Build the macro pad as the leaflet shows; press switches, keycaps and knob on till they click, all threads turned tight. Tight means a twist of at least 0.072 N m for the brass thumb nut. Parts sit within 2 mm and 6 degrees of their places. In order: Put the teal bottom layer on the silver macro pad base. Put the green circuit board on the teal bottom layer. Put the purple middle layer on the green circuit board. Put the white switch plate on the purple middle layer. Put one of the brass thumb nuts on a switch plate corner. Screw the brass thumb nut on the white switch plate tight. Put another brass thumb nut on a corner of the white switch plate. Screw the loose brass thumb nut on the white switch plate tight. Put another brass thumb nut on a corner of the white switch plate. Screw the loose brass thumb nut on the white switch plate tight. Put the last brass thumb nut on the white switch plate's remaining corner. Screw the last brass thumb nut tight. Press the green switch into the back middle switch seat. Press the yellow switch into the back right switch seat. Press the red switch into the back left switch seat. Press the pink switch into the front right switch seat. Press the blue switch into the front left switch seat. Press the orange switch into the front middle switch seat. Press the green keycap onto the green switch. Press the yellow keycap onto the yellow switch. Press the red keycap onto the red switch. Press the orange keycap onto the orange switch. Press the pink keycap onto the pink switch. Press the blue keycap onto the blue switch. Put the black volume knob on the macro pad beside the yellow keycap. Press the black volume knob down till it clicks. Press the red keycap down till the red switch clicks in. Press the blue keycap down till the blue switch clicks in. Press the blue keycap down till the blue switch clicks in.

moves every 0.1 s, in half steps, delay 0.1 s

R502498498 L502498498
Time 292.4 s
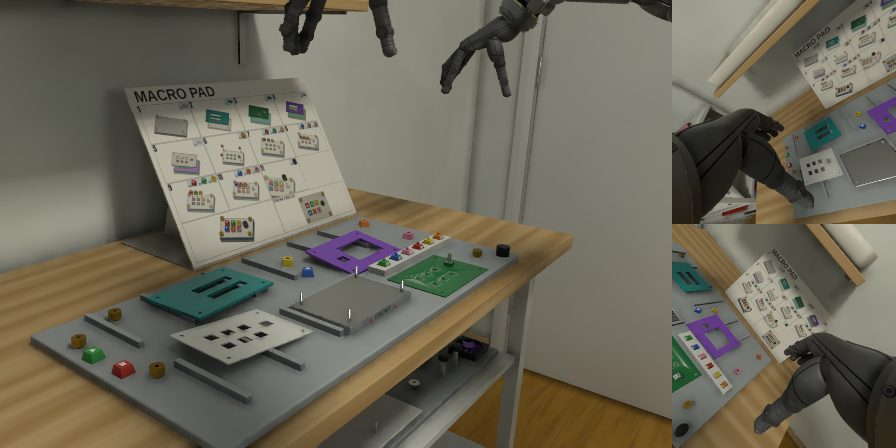C517 R558520507500600500408500540081t513490603i518589604m503590605r489590602l476588586e648477533 L502502415500600500592500460081t513510603i518411604m503410605r489410602l476412586e549464334

B502503497
B509511490
B518522480
B527532471
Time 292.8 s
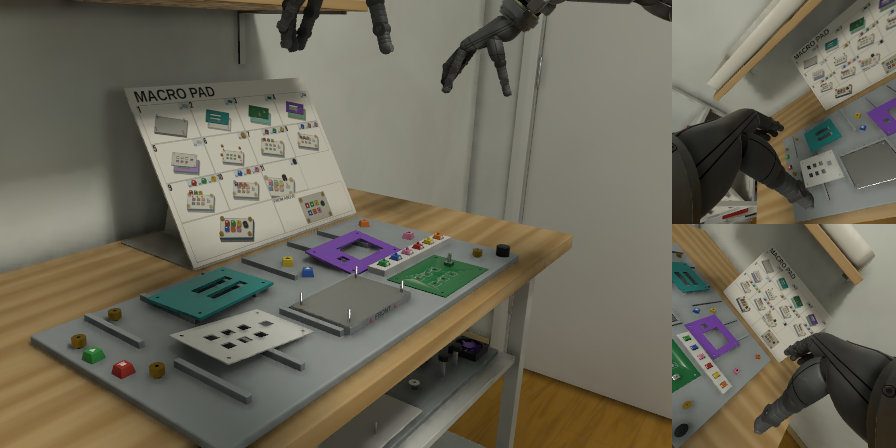C517 R558519508500600500409500542081t513490603i518589604m503590605r489590602l476588586e647477532 L500501417500600500591500458081t513510603i518411604m503410605r489410602l476412586e546464334

B533540465
B538546460
B540548457
B539546458
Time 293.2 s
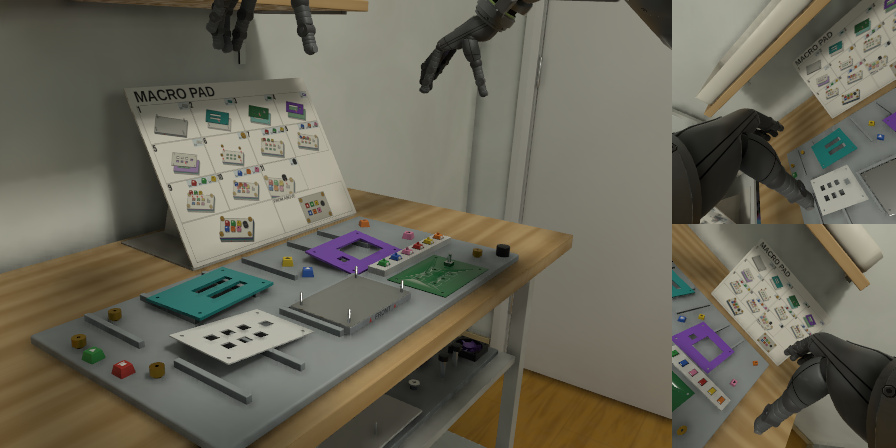C517 R548520506500600500414500551081t513490603i518589604m503590605r489590602l476588586e641477522 L479502422500600500586500449081t513510603i518411604m503410605r489410602l476412586e520464335

B536542461
B531537467
B523529474
B514518484
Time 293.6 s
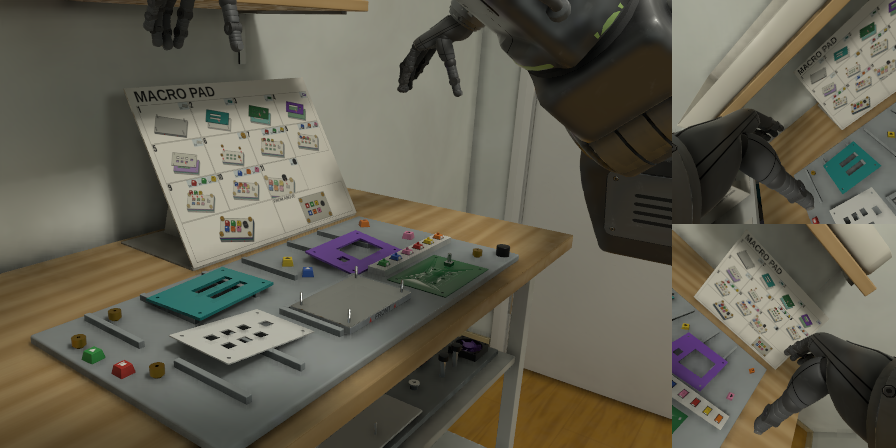C517 R538520506501600500420500560081t513490603i518589604m503590605r489590602l476588586e633477511 L462502430501600500580499440081t513510603i518411604m503410605r489410602l476412586e492464340

hold
hold
hold
hold
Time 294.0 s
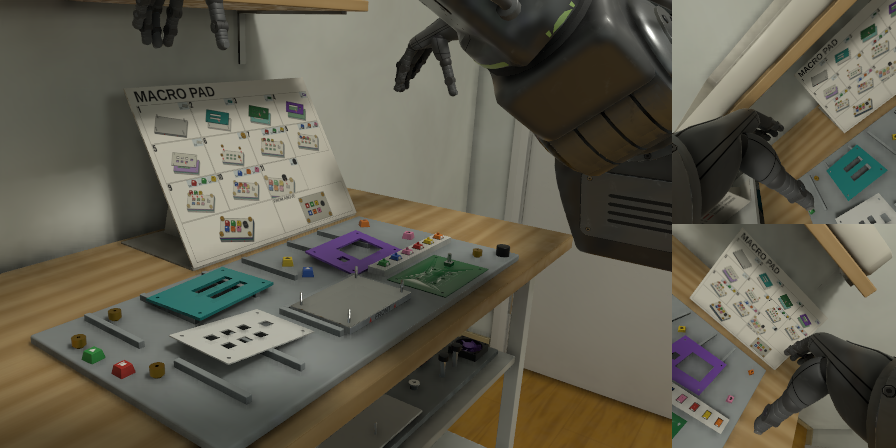C517 R538519506500600500421500562081t513490603i518589604m503590605r489590602l476588586e631477508 L460501432500600500579500438081t513510603i518411604m503410605r489410602l476412586e485463341

hold
hold
hold
hold
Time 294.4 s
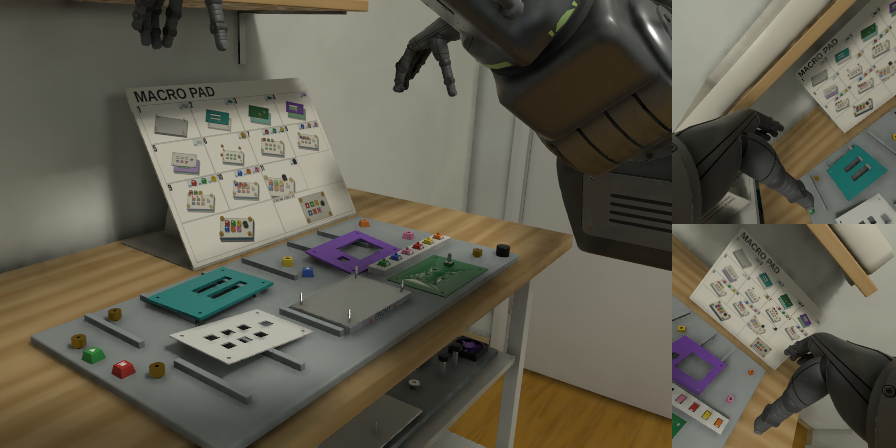C517 R537520506500600500421500562081t513490603i518589604m503590605r489590602l476588586e631477508 L459502432500600500579499438081t513510603i518411604m503410605r489410602l476412586e485464341

L504498499
hold
hold
hold
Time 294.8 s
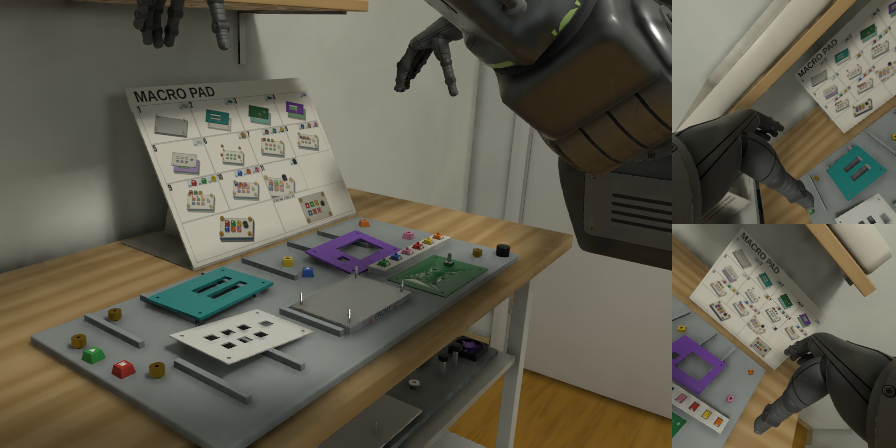C517 R538520506500600500421500562081t513490603i518589604m503590605r489590602l476588586e631477508 L460502432500600500579500438081t513510603i518411604m503410605r489410602l476412586e485464341

Lr500502500
Li501500500m501500500r500521501l501508504
Li502500500r501546487l503534504
Lm502500500r502551465l506553486
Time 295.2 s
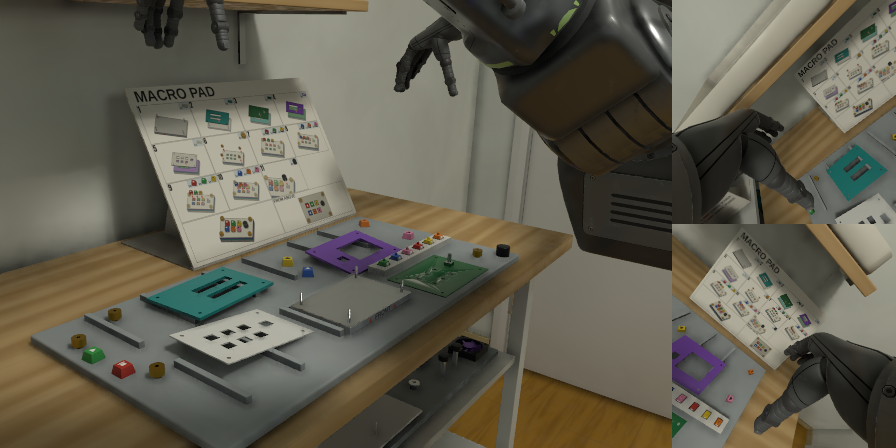C517 R538520506500600500421500562081t513490603i518589604m503590605r489590602l476588586e631477508 L460502432500600500579500438081t513510603i518411604m504410605r489422603l477416588e485464341

Lr502534454l505545465
Lr501512467l503523463
Lr501502488l500503478
Lr500500498l500500493
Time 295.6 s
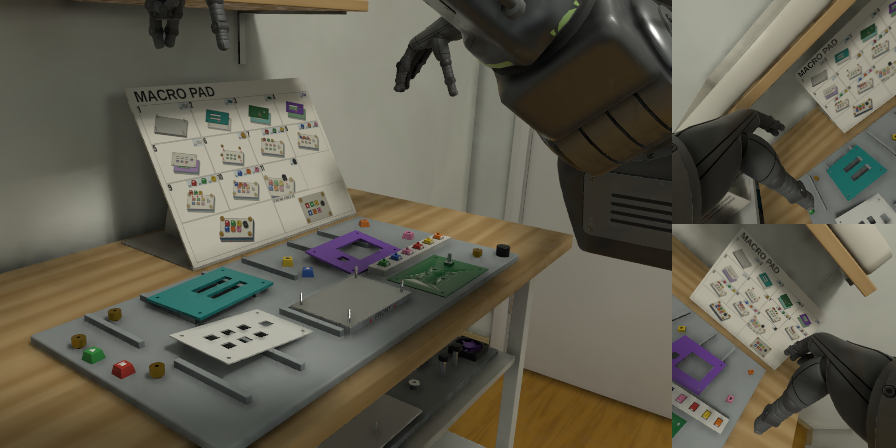C517 R538520506500600500421500562081t513490603i518589604m503590605r489590602l476588586e631477508 L459502432500600500579500438081t513510603i520411604m505410605r491466558l482468556e485464341

R501500496500498500500 L502502498t500497501i500506501m500503500r500500498l500499496
R498508491500490500500 L502520502t500491501i500512501m500509500
R495518483500480500500 L501544506t500489501i500514501m500512500r500500498
R489532471500464500500 L499578514500498500500t500488500i500512500m500512500
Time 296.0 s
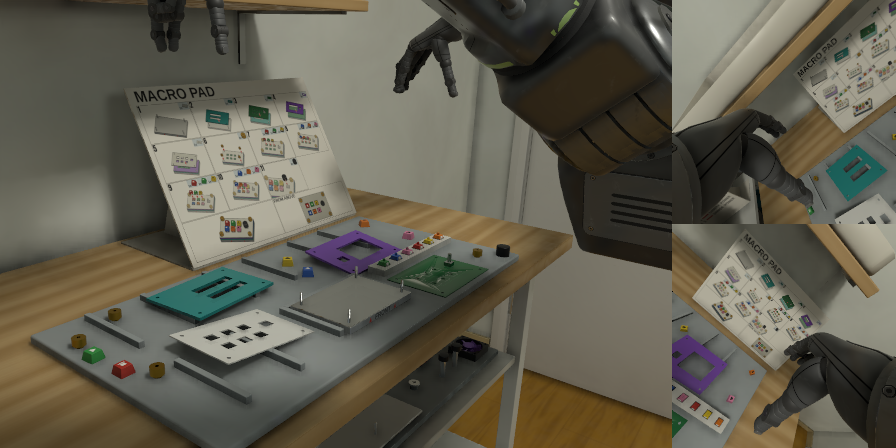C517 R537520505500600500420500559081t513490603i518589604m503590605r489590602l476588586e631477509 L460504432500600500579500438075t513505605i520420606m505416605r492466556l482467551e485464341

R485546462500448500500 L498604520500496500500t500489500i500504500m500512500e479524524
R481558451500434500500 L497622524t500495500i500504500m500505500e477528532
R478566447500426502500 L499630524502496500500t500495500m500505500e476532538
R477570442500422502500 L499634524t500491500i500505500r500500499l501500499e468552541
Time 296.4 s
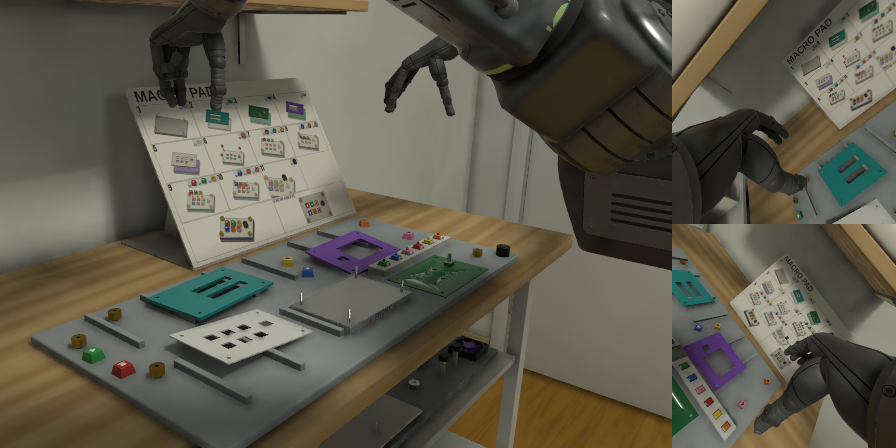C517 R534529499501600500405501532081t513490603i518589604m503590605r489590602l476588586e630481510 L459521436500600499580499440054t513494605i520428606m505428605r492466556l482467551e481468345

R477572440500420502500 L499634524502496500500t500498500i500501500e463566542
R475572440500420502500 L499634524t500492500i500504500m500505500e466568548
R475570442498422502500 L497634524502496502500t500503500i500499500m500501500e473564554
R478566445498426502500 L497634524502496502500m500499500e474576552
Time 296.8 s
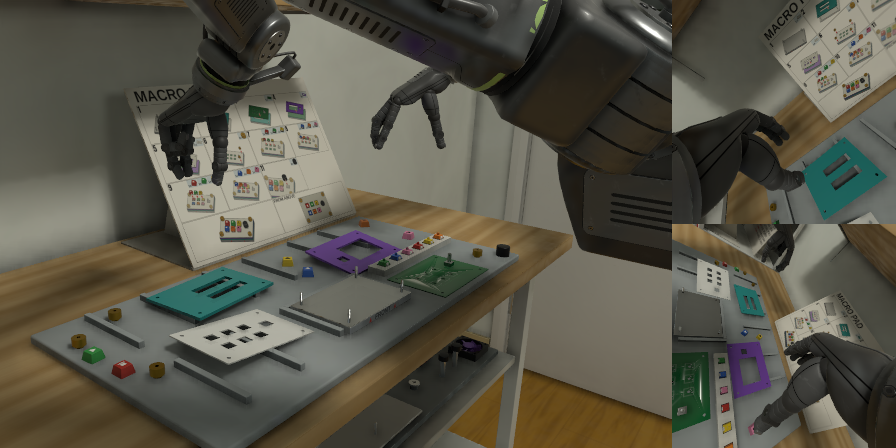C517 R530541489501600501401501485081t513490603i518589604m503590605r489590602l476588586e625485512 L459545440500600500581500441043t513488605i520432606m505432605r492466555l483467550e476477352

R481560451498436502500 L499630524502496502500t500504500e476586550
R487552463500452502500 L500618522
R490542476500468502500 L499598516502498500500
R496526487500484500500 L500572510
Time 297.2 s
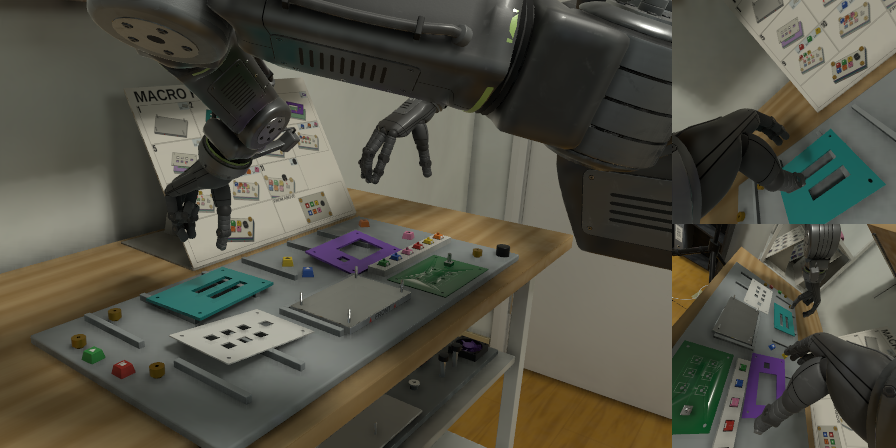C517 R526551482500600500413500451081t513490603i518589604m503590605r489590602l476588586e616489514 L458567445500600500582500443049t513491605i520430606m505430605r492466555l483467550e472490361

L501548504
L502524502
hold
hold
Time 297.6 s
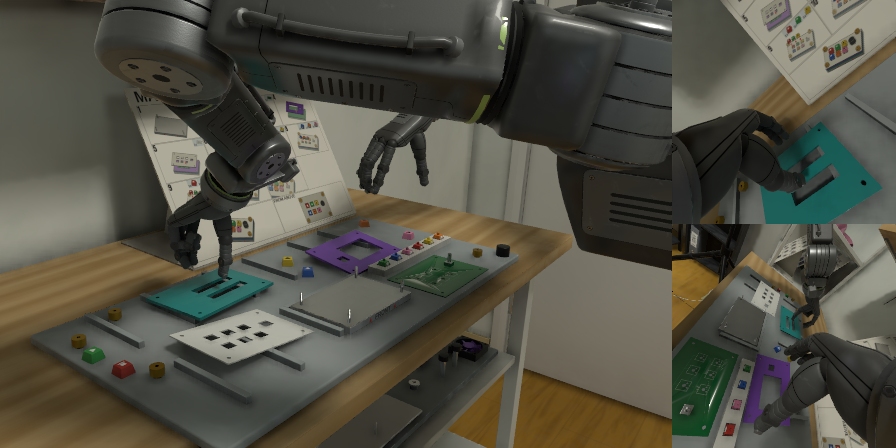C517 R526554481500600500415500447081t513490603i518589604m503590605r489590602l476588586e614490515 L458575446500600500582500443049t513491605i520430606m505430605r492466555l483467550e471497364

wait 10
R503498496
L503498496
hold
hold
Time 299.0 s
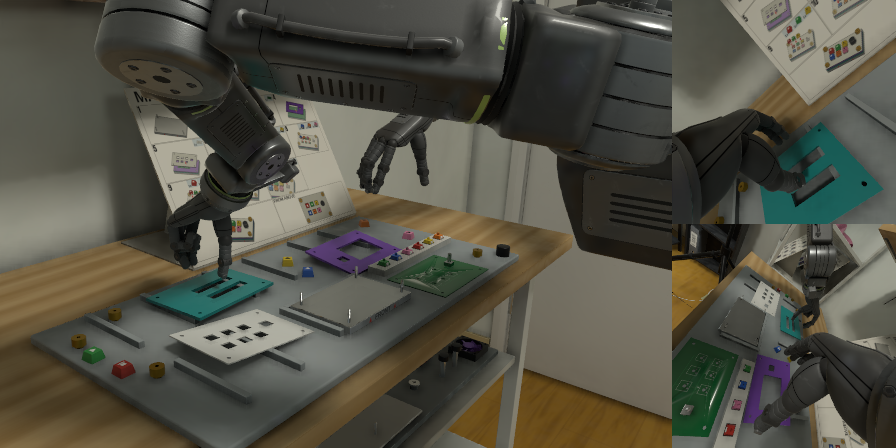C517 R526554481500600500415500447081t513490603i518589604m503590605r489590602l476588586e614490515 L458575446500600500582501443049t513491605i520430606m505430605r492466555l483467550e471497364

hold
R502498498 L500512498500498500500
L500524498
L500528498
L502524498
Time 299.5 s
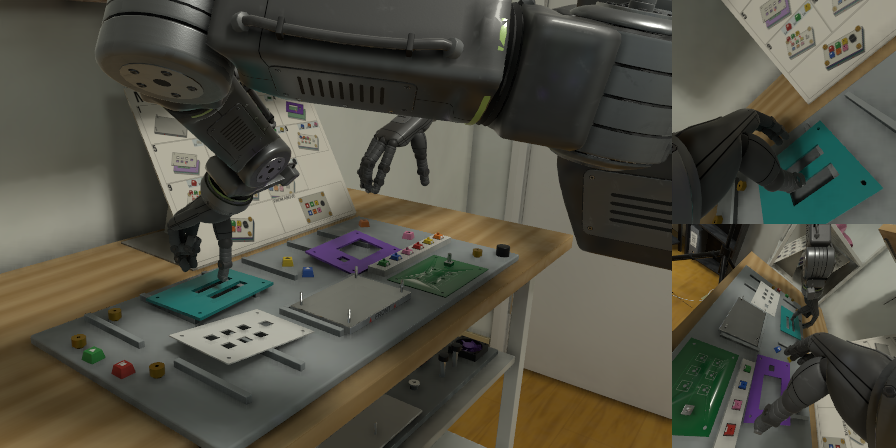C517 R526553481500600500415500447081t513490603i518589604m503590605r489590602l476588586e614490515 L458576446500600500583501444049t513491605i520430606m505430605r492466555l483467550e471498364

hold
hold
hold
Lt500497500i500502500m500503500
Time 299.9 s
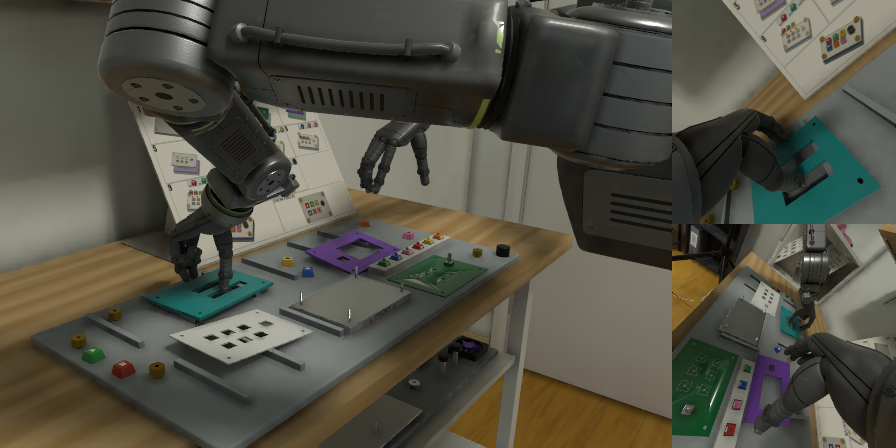C517 R526553481500600500415500447081t513490603i518589604m503590605r489590602l476588586e614490515 L458579446500600500583501444048t513491605i520430606m505430605r492466555l483467550e471500365

Lt500499500i501500500m500502500
L500502498t500492499i500503499m500504499
Lt500490499i500504499m500504499r500499498l500500499
L500500498t500491499i500504500r500500498l500500498
Lt501491499i500504500m500505500r500500498
L500502498t501491499i500504500r500500498l500500498
Lt501490499m500506499
Lt501488499i499504500m500506499r500500498l500499498
Lt501487498i499505500m500507499r500499498
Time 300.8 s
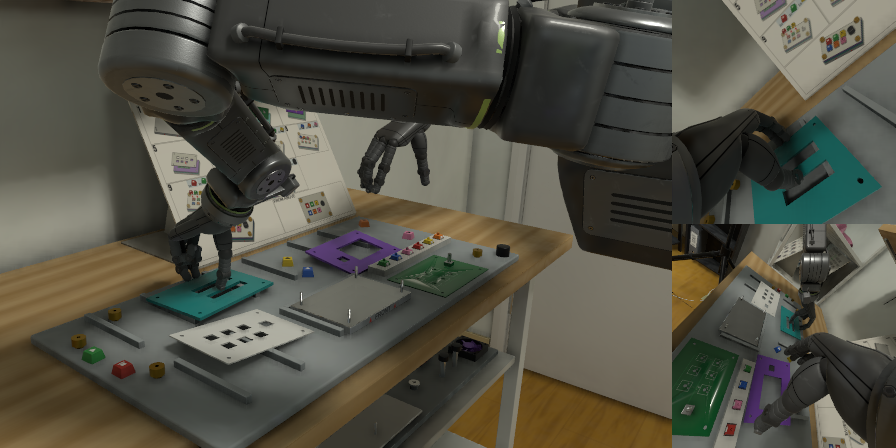C517 R526553481500600500415500447081t513490603i518589604m503590605r489590602l476588586e614490515 L458579446499600501583501444041t513486604i520434605m505432605r492466552l482467547e471500365

hold
Lt501485497i500506499m500508498r500499498l500499498
Lt501484497i500507499m500509498
Ll501502500
Li499507499l501502501
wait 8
L500494498
L500488498
L502474498
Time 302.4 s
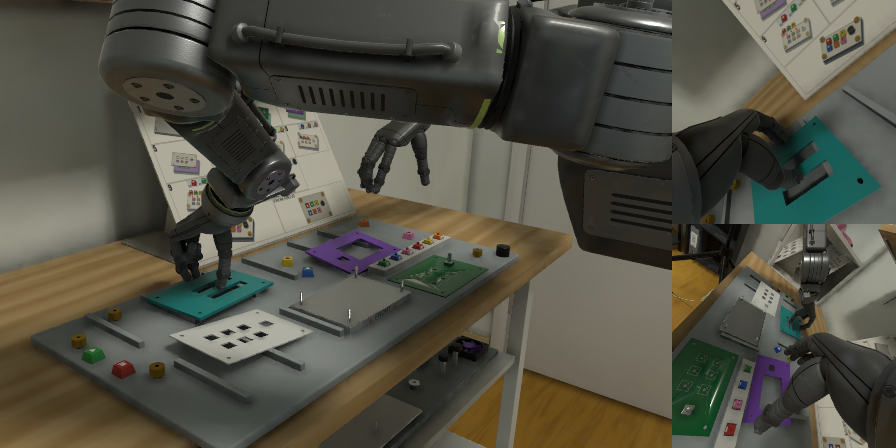C517 R526553481500600500415500447081t513490603i518589604m503590605r489590602l476588586e614490515 L458579446500600500583501444041t512486604i520434605m506432605r492465549l483467545e471500365

L505464497500504502500
L511458496500516502500
L518460493500528500500
L524472492500538500500
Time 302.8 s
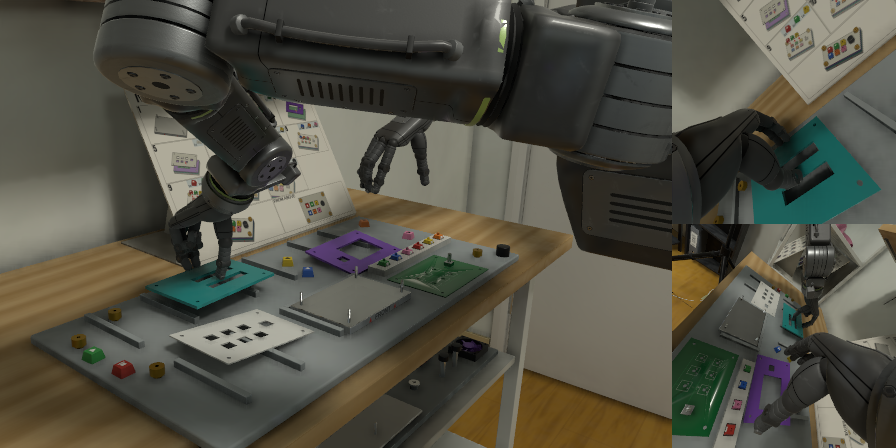C517 R526553481500600500415500447081t513490603i518589604m503590605r489590602l476588586e614490515 L458574445499600500581501442041t512486604i520434605m506432605r492465549l483467545e471497363

L526484491500544500500e501482472
L528494491500548500500
L528496491500548500500e501496476
L528498491498548500500e499508473
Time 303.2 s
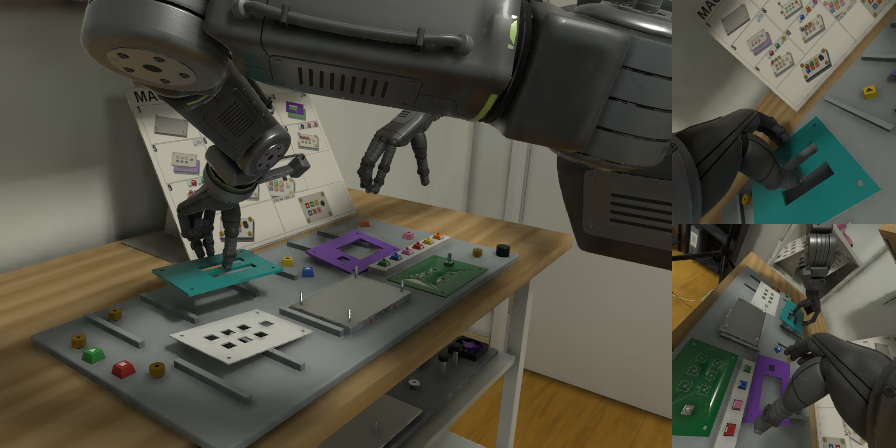C517 R526553481500600500415500447081t513490603i518589604m503590605r489590602l476588586e614490515 L463571444499600500565501424041t512486604i520434605m506432605r492465549l483467545e471494358

L528498491500548500500
L528500491500548498500
L528500491500548498500e500508480
L528498491500548500500e500508488
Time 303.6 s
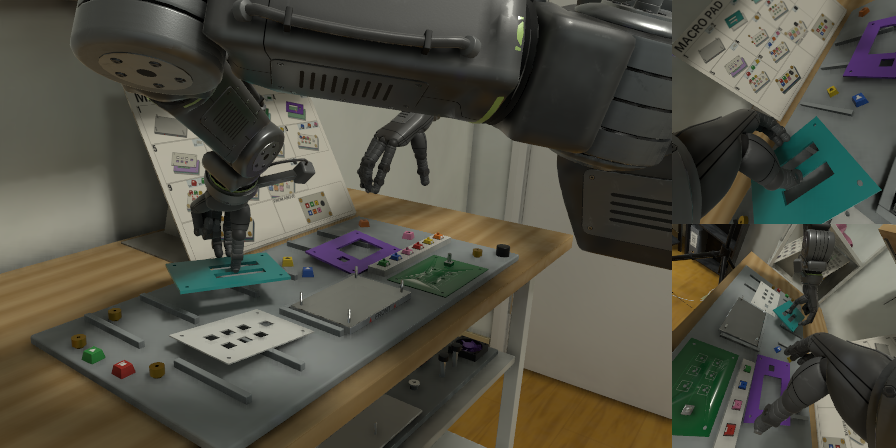C517 R526553481500600500415500447081t513490603i518589604m503590605r489590602l476588586e614490515 L467571443499600500540501408041t512486604i520434605m506432605r492465549l483467545e471495353

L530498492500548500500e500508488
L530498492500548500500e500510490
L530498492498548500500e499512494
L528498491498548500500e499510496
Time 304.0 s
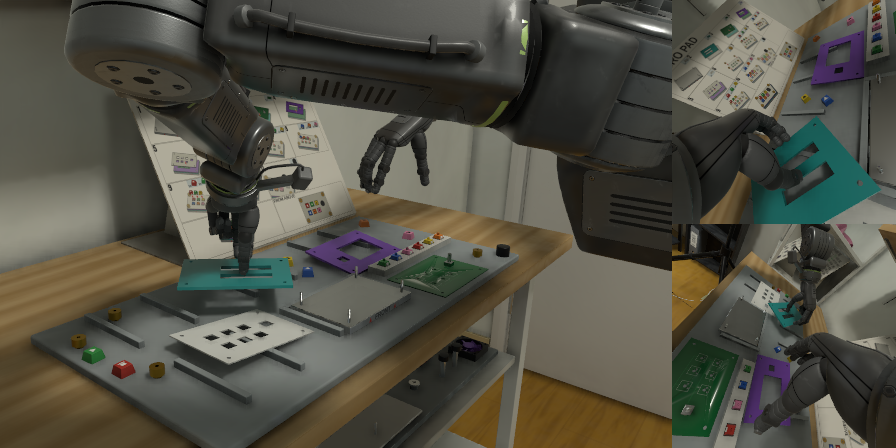C517 R526553481500600500415500447081t513490603i518589604m503590605r489590602l476588586e614490515 L472571442499600500513500401041t512486604i520434605m506432605r492465549l483467545e471496350

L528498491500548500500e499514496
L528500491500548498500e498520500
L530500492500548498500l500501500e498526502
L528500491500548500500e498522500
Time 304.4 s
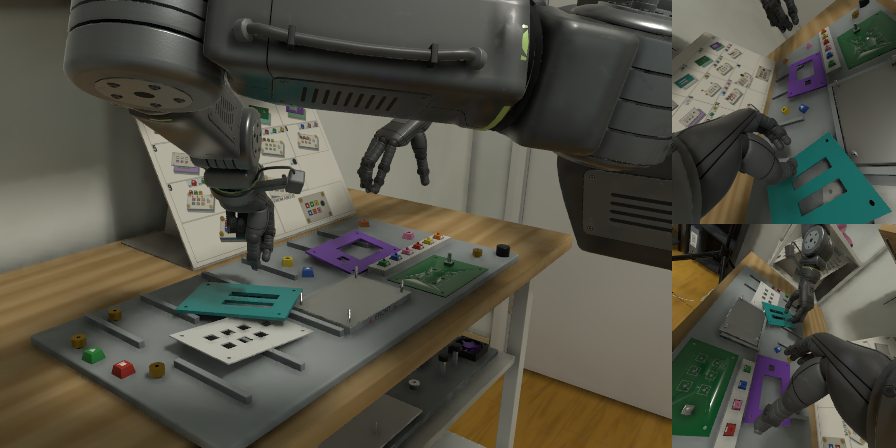C517 R526553481500600500415500447081t513490603i518589604m503590605r489590602l476588586e614490515 L477571440499600500484500401019t513472602i519440604m505440603r492465549l483467545e471498349

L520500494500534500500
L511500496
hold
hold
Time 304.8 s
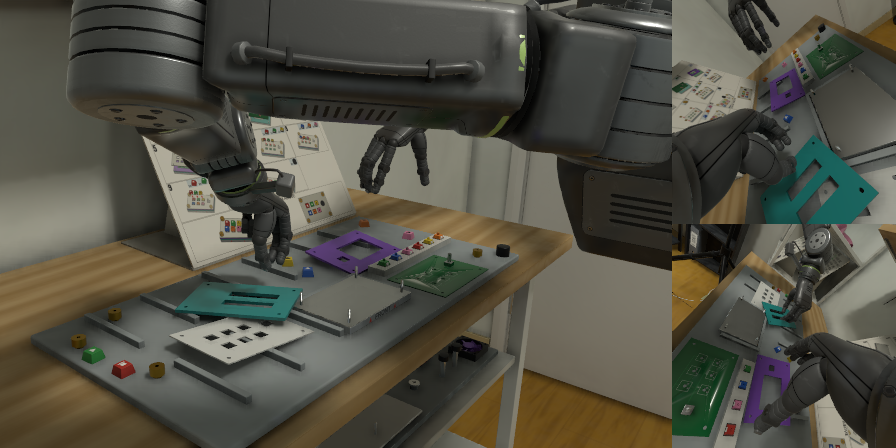C517 R526553481500600500415500447081t513490603i518589604m503590605r489590602l476588586e614490515 L480571439500600500463500407017t514470601i519441604m505441603r492465549l482468545e471501349

L502498498
Lt499515503i501495501m500495502r500501506l500499504
Lt499521503i501490501m500490502
hold
Ll500499502
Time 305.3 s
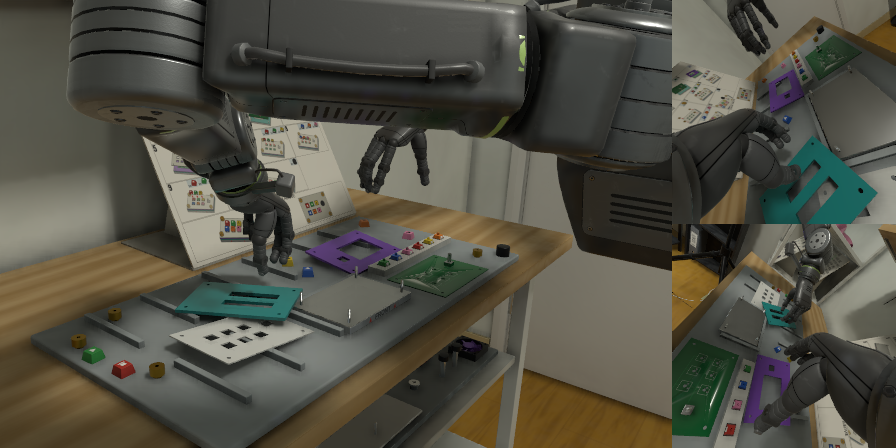C517 R526553481500600500415500447081t513490603i518589604m503590605r489590602l476588586e614490515 L480571439500600500463500407038t513485604i520434605m505434605r492466554l482468549e471501349

hold
Li500499500m500499500
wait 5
L502490498
L502480498
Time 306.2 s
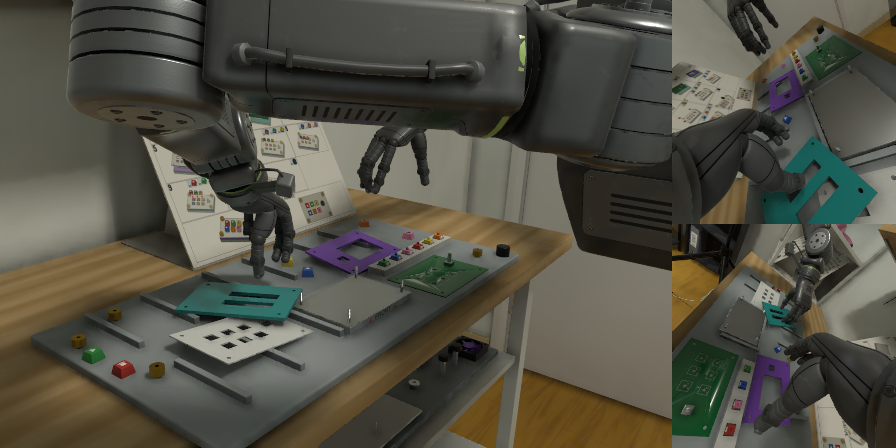C517 R526553481500600500415500447081t513490603i518589604m503590605r489590602l476588586e614490515 L480571439500600500463500407048t513491604i520430605m505430605r492466555l482467550e471501349

L502472498
L500472498
L500480498
hold
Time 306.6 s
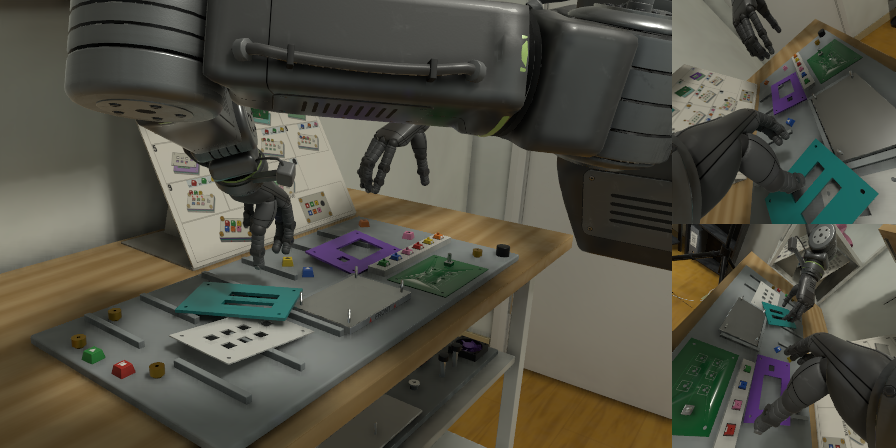C517 R526553481500600500415500447081t513490603i518589604m503590605r489590602l476588586e614490515 L481567439500600500463500407048t513491604i520430605m505430605r492466555l482467550e471500348

hold
hold
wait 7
L494508497500492500500
L485518495498484498500
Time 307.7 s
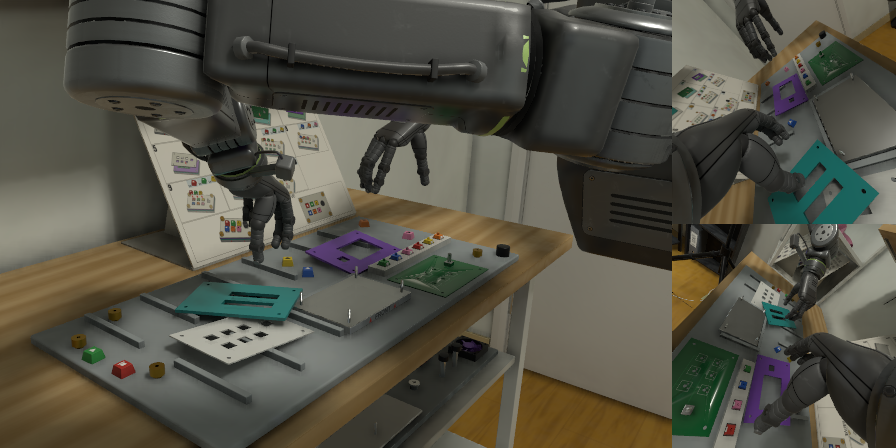C517 R526553481500600500415500447081t513490603i518589604m503590605r489590602l476588586e614490515 L480566439500600500463500407048t513491604i520430605m505430605r492466555l482467550e471499348

L477530493499474496500
L473536493499472496500
L479534494498476498500
L487530495498484498500
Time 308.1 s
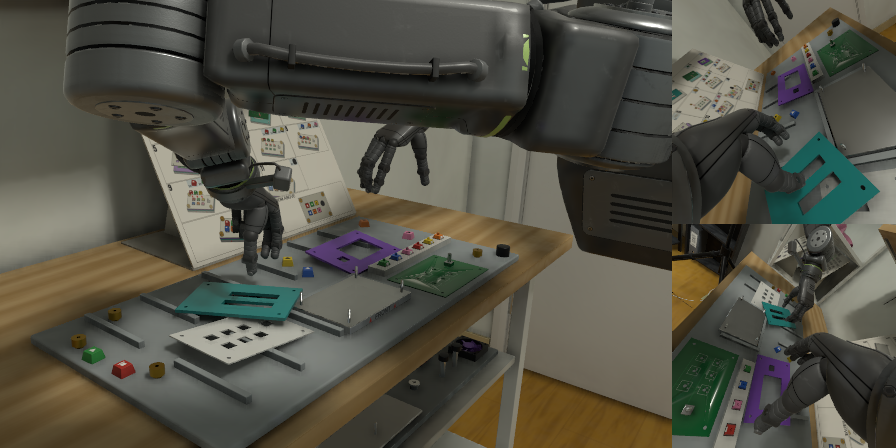C517 R526553481500600500415500447081t513490603i518589604m503590605r489590602l476588586e614490515 L477570439502600499475500403048t513491604i520430605m505430605r492466555l482467550e471500347

L494518497500492500500e499502506
Le499500504
hold
hold
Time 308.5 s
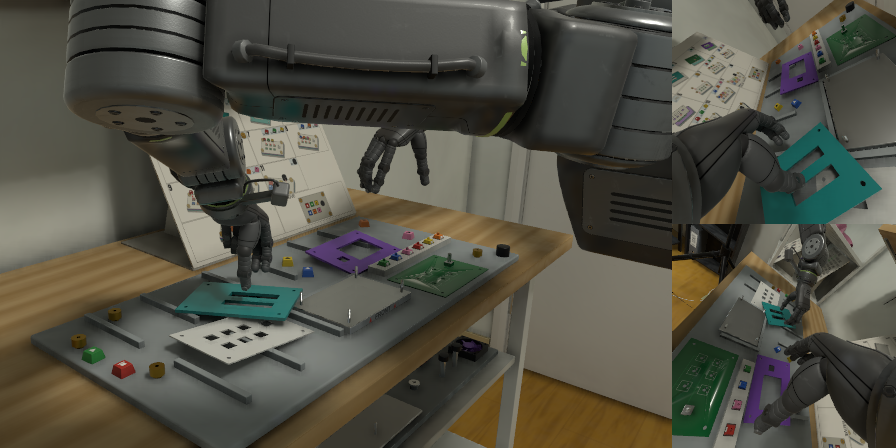C517 R526553481500600500415500447081t513490603i518589604m503590605r489590602l476588586e614490515 L475574438503600499482499402048t513491604i520430605m505430605r492466555l482467550e471501348

hold
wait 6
L502512500
L502524500
L502528500
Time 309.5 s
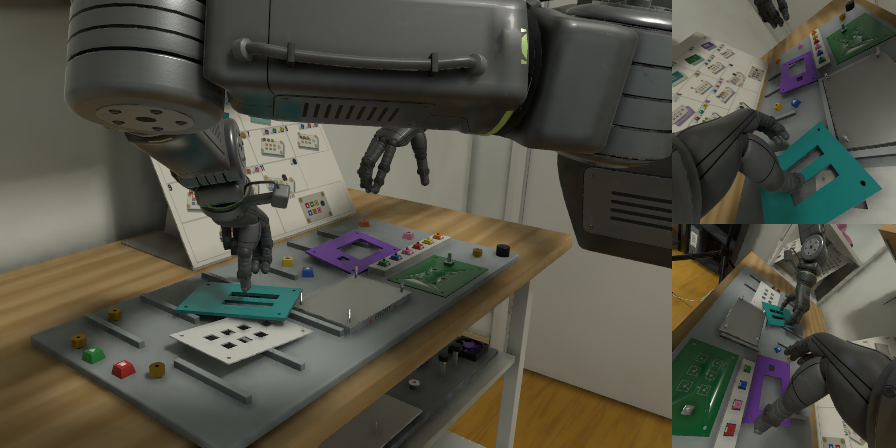C517 R526553481500600500415500447081t513490603i518589604m503590605r489590602l476588586e614490515 L475575438502600499482499402048t513491604i520430605m505430605r492466555l482467550e471501348

L502524498
L500514498500500500500
hold
hold
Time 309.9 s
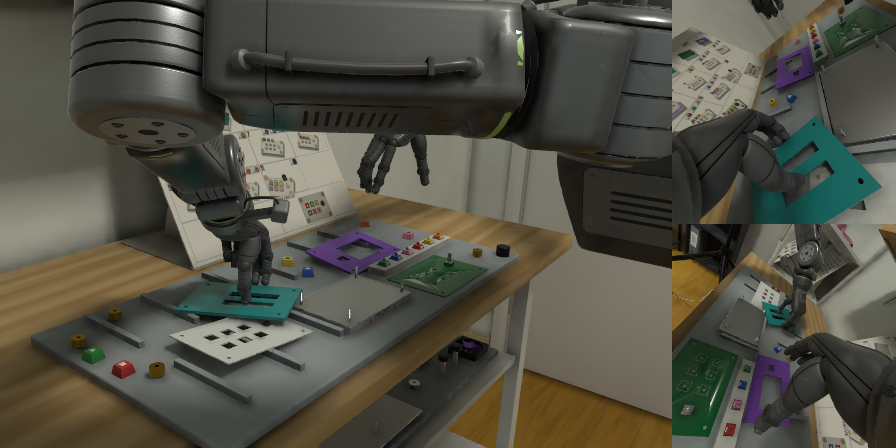C517 R526553481500600500415500447081t513490603i518589604m503590605r489590602l476588586e614490515 L475579438503600499482499402048t513491604i520430605m505430605r492466555l482467550e471503349

L502500498
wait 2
Lt500495500i500505500m500505500
hold
Lt500495500i500505500m499500500
L502502498t500495500i500505500m500499500
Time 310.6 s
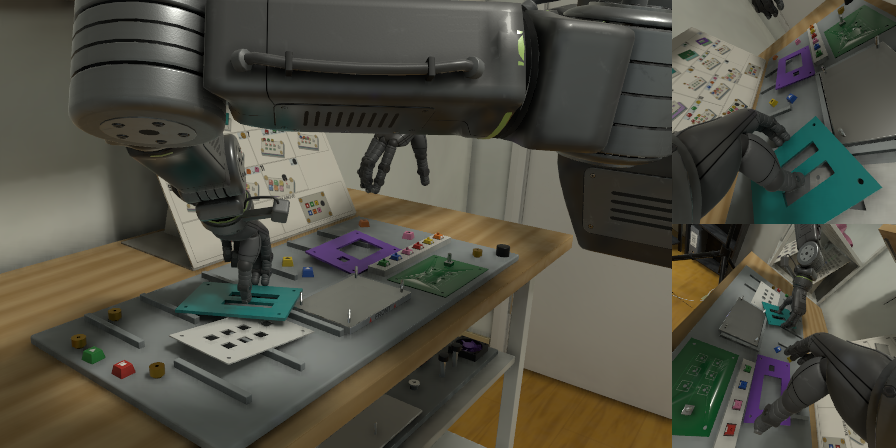C517 R526553481500600500415500447081t513490603i518589604m503590605r489590602l476588586e614490515 L475579438503600499482499402044t512490604i520433605m505432605r492466555l482467550e471503349

Lt500495500i500505500
Li500501500
L500502498t500495500
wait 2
L502500498t500495500
Li500501500
Lt500496500i500502500m500502500
L502502500t501488498i499506499m500506499r500500499l500500498
Lt502481495i499510498m500510498r500500497
